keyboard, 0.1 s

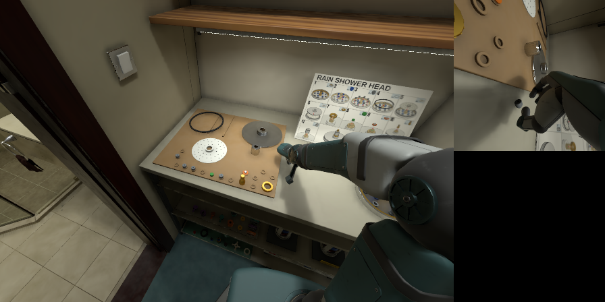R 265 552 492, 49 83 29, -51 0 86, 15, tips 17 26 107, 17 68 108, 7 44 74. Base. Camera 581, 0 72 70, 100 0 0

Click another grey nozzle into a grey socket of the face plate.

> a1 f1 q1 l1 x1
